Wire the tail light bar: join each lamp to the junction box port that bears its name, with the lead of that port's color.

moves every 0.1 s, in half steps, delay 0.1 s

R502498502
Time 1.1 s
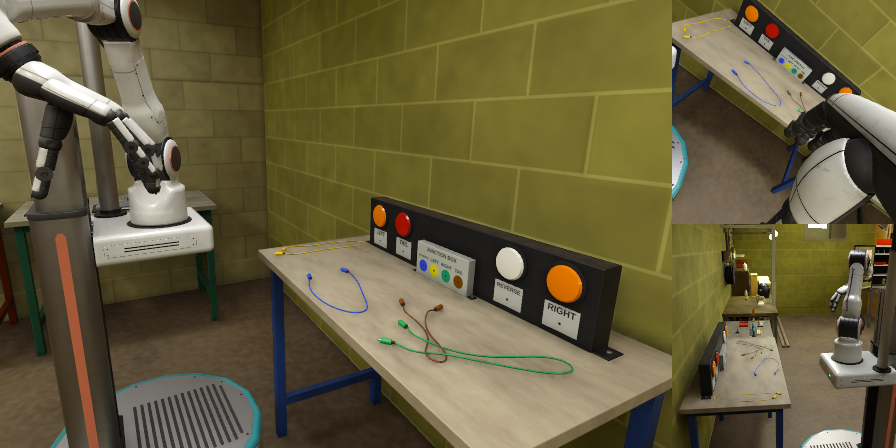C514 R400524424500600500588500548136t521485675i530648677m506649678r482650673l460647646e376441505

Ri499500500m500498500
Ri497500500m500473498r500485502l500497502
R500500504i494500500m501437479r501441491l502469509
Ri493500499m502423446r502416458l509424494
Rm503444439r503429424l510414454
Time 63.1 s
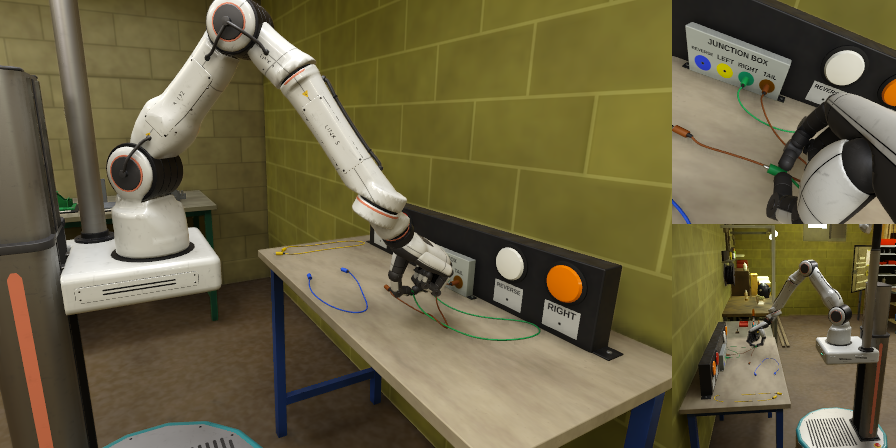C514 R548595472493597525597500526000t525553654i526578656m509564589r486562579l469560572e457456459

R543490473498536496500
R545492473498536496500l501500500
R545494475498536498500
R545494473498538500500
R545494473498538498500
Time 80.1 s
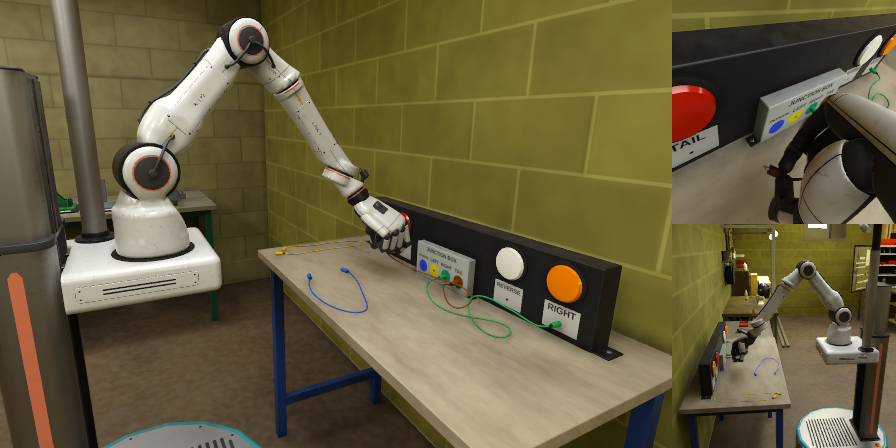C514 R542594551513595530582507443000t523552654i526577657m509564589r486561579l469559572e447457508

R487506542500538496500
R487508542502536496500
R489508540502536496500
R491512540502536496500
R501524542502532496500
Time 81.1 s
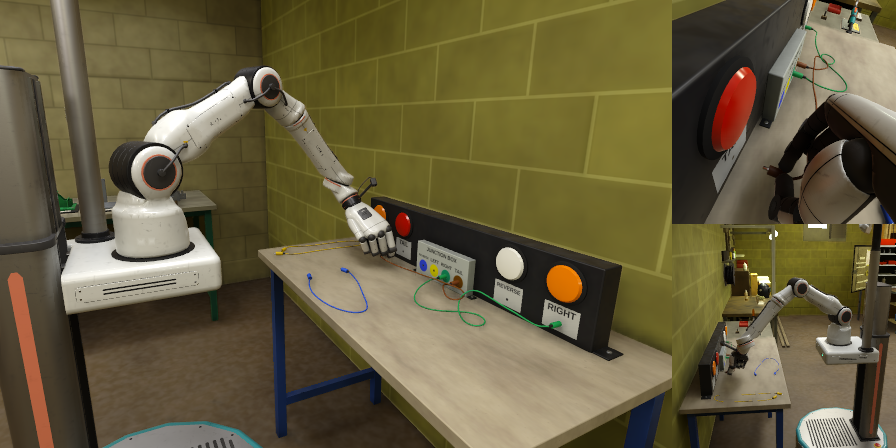C514 R544605571533592520541505409000t523553654i526577657m509564589r486561579l469559572e451479529

Rt504516493i504483488
Rt503511496i503487491m500501499r499501499l500501499
Rt503507498i502490494
hold
Ri502490493m500500501
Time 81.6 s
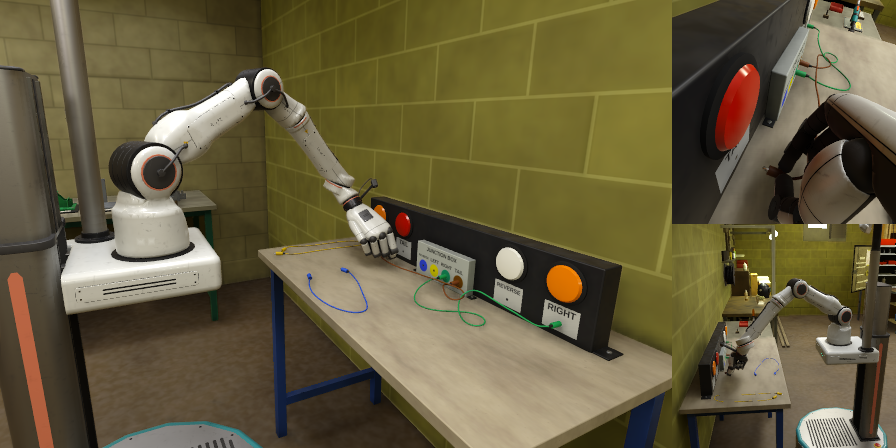C514 R544605571533592520542505409000t523552655i526577657m509565588r485561579l468560571e451478529

R500498496m500499501l501499501
hold
hold
hold
R516496508500500502500
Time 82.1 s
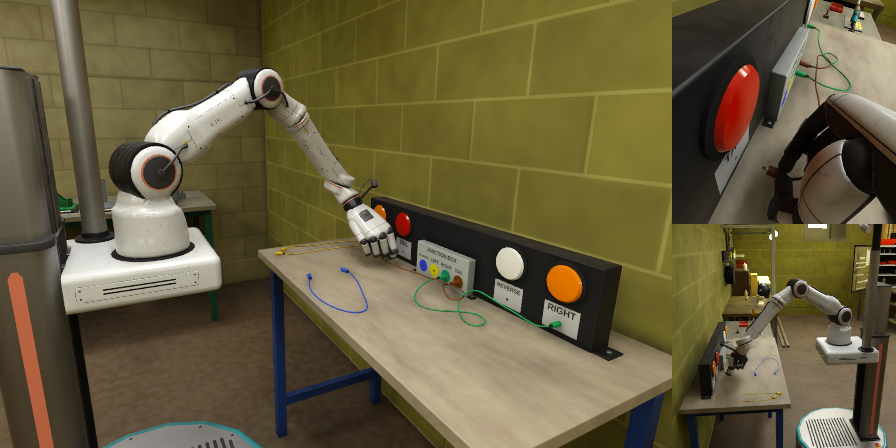C514 R544605571533592520542505409000t523552655i526577657m509564589r485561579l469559572e451478529

R532494515
R532496515500498502500t502508497
R524496511
R516496506
R510496504
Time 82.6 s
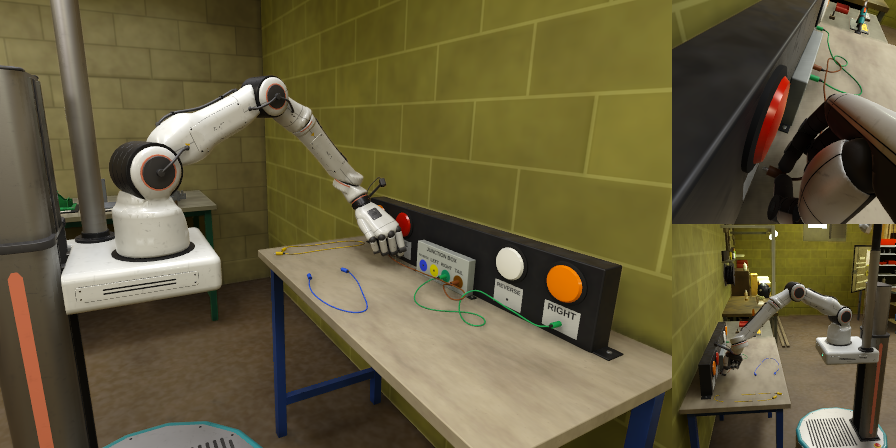C514 R551604574531593520543506410000t523552655i526577657m509564589r485561579l469559572e455483529

R506498502500500498500
R504496502
R502496500502500496500
hold
R502496500502500496500
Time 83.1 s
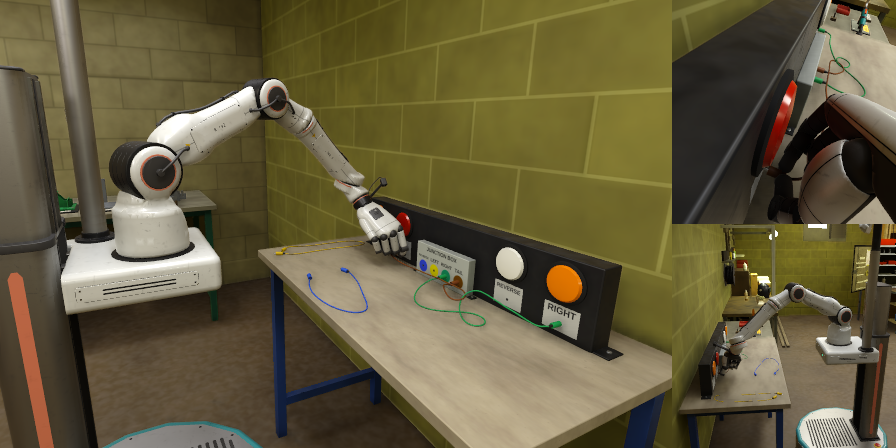C514 R553604575533592521543505410000t523552655i526577657m509564589r485561579l469559572e455484530

R502494500502500496500t502510496i503488492
R502494500502500496500t502512495i503486491
R502496500502500496500t502513494i503485490
R502496502502500496500t503515493i502483489
R502496500502500496500t504517492i504482487
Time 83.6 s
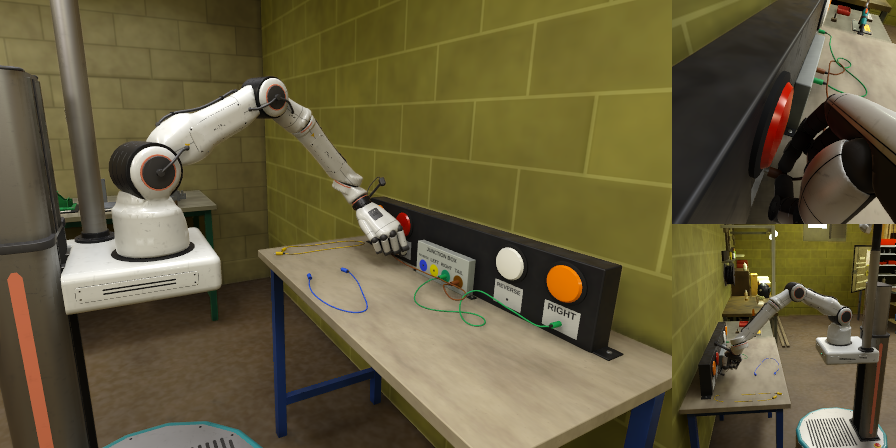C514 R553603575536591522543505410000t522552655i526577657m509564589r485561579l469559572e454483530

R504496500t504518492i505481487
R506494502502502498500
R508494506i504481487
R510494508
R514494508
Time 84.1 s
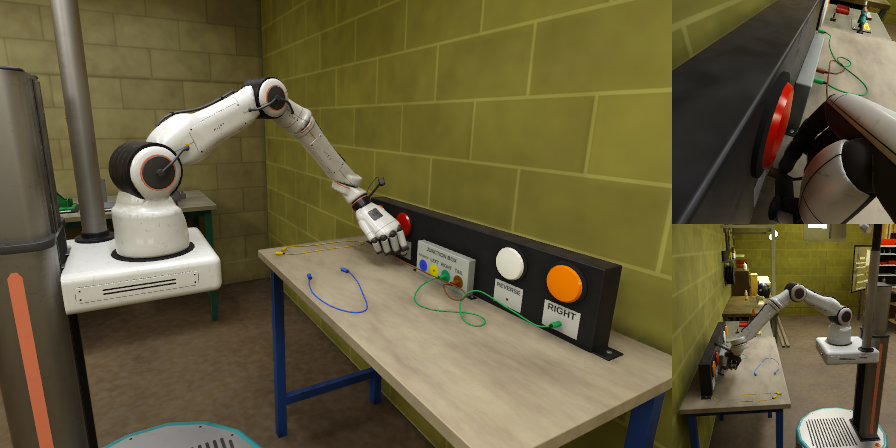C514 R554603576538590523542505409000t523553655i527577657m509564589r485561579l469559572e454484530

R512494508
R510494508
hold
hold
R504496502
R498498498t504513494i503484490
